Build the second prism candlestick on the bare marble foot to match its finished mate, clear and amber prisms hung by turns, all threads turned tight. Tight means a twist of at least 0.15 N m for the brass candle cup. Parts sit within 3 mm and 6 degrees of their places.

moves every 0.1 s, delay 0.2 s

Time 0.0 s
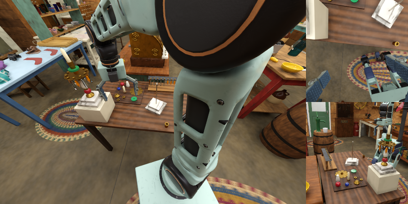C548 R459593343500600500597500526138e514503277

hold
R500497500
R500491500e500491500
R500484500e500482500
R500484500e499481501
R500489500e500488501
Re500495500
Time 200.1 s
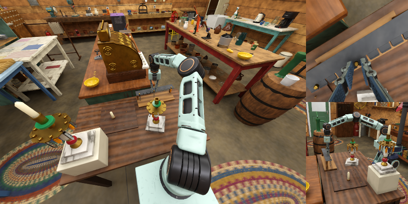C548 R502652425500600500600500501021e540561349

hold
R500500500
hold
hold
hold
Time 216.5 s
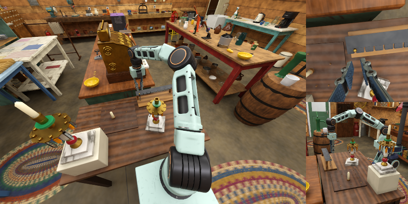C548 R470640413500600499591500542022e525553347

R498512504
hold
hold
R501500501500501500500
hold
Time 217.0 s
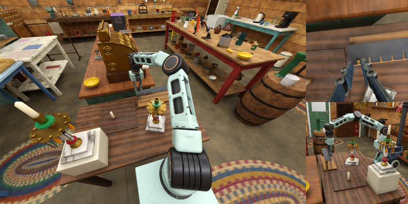C548 R468646415500600500591500542022e523557349

R500501500
hold
R502505500
R503510500
R503512500
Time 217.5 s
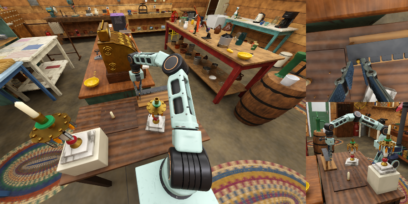C548 R469647415500600500591500541022e523558349

R501511500
R500508500
hold
hold
R500500500500500500486
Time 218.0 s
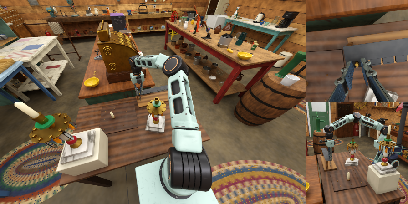C548 R470652415500600500591500541021e523560350

hold
hold
hold
hold
R500499499
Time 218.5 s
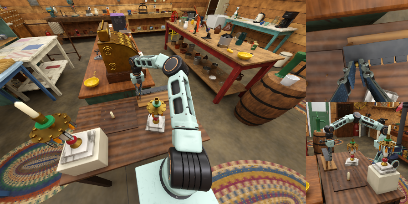C548 R470652415500600500591500541012e523560350

R500496499
R501496495
R503498491
R504499488
R505499487
R509495485500498500500
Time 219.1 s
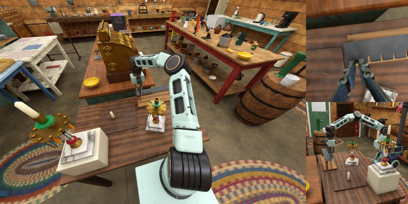C548 R471651412500600500591500541012e526556348

R515488484500496500500e520484491
R526483481499494500500e528481487
R537481479499492500500e534477482
R543480479499491500500e537476478
R544482479499490500500e536478476
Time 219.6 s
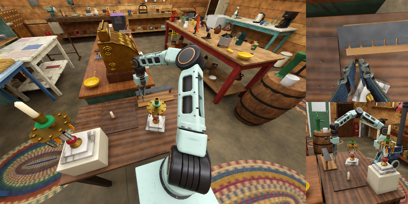C548 R484643401500600501586500551012e539545341

R544483478499488500500e534480474
R545483477499488499500e533482471
R545484476499488499500
R544484475499488500500
R542484473499488500500
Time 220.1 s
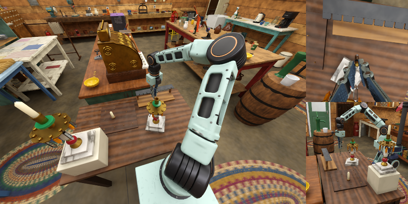C548 R506635389500600501575499567012e558533325

R540485470499489500500
R534486465499489499500e522485461
R528486460499489499500e519486458
R516489457499490500500
R503492456498492500500
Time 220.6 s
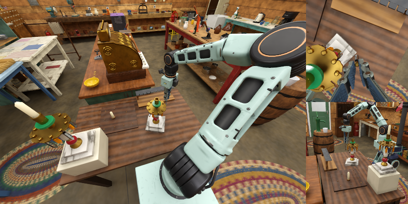C548 R527626368500600502557499582012e571524302

R494495466498494499500
R491498478499496500500
R494500490
R497500496
hold
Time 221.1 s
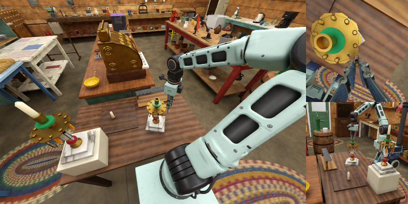C548 R525624355500600501550499587012e571518289

hold
R496500501
R491501501
R489501501
R489500501
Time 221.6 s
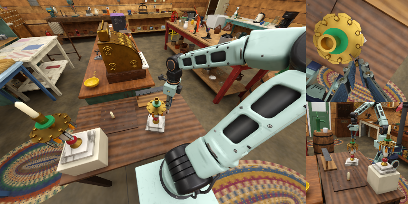C548 R522625355500600500550500586012e570518290

R491500501
R492500501
R495501501
R497503500
R499503500
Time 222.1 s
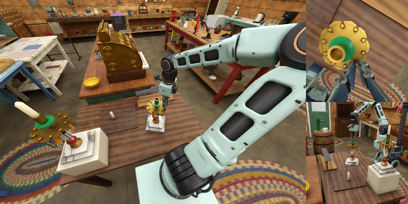C548 R518625356500600500550500586012e568518293

R500502500500500500510
R500501500500500500506
hold
hold
R500498500
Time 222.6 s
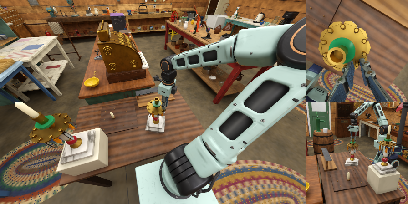C548 R518626356500600500550500587018e568518294

R500491500e502500497
R500482500e502498493
R499469499e499495487
R496457499e497493483
R493452497500501500500e494492484
R487451494e492492487
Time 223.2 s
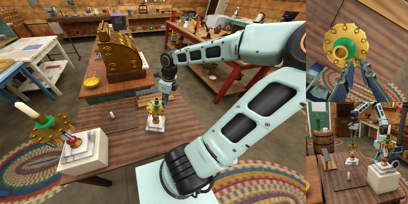C548 R517612355500600501550499586018e567516288

R478454491499501500500
R469460489
R459474488499501500500
R451487488499502500519
R447501491
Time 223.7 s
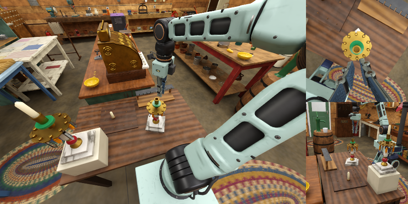C548 R506591352500600501552499586018e560511284

R449511494499501500500
R452517497
R456520499500501501500
R459522501501502501500e479505526
R459525504e485511536
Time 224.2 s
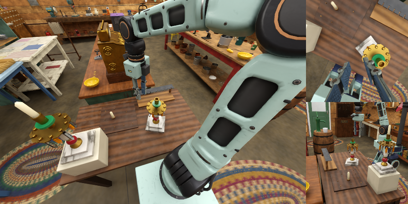C548 R479595348501600500554500584037e539506290

R458528506500501501500e483514541
R457531507500501501500e478517542
R458533509501501501500e475521541
R459535511501502501500
R460536513
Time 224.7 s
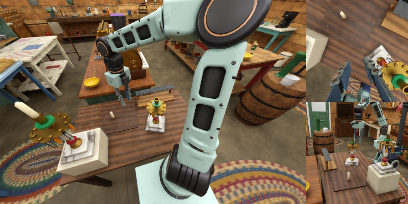C548 R454611351501600500556500583037e527515313

R461536514500501501500
R463537515501501501500
R464538517501501501500
R465539518501501501500
R467540519501501501500e470536522
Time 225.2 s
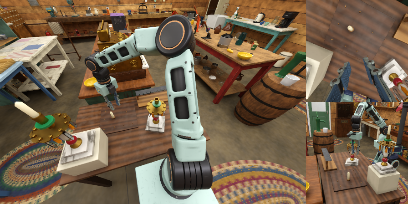C548 R433630359501600499558500581037e509530330

R469540520501501501500
R473540520501501501500
R480536516501501501500
R489527510
R496516505
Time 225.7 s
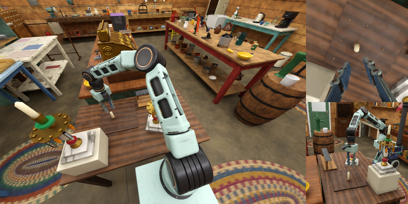C548 R417651368501600499560500580037e493550339

hold
R500502501
hold
hold
R500507501
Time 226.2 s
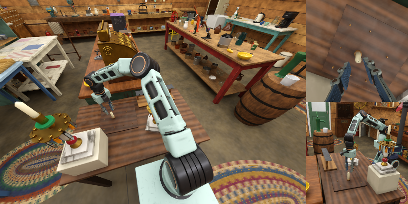C548 R416655370500600500560500580037e491552340

R501514503
R501520503500501500500
R500522503e499513505
R500518501
R500512501
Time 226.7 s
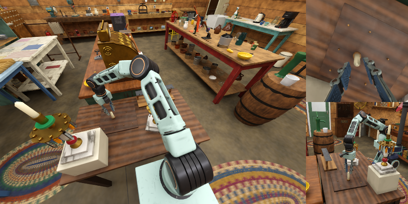C548 R416663371500600500561500580037e490557342

R500506500
R500503500
hold
R500500500
R500499500500500500474
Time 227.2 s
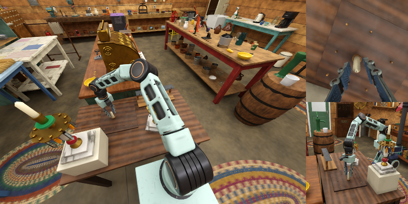C548 R416667371500600500561500580037e490559342

hold
R500500500
hold
hold
hold
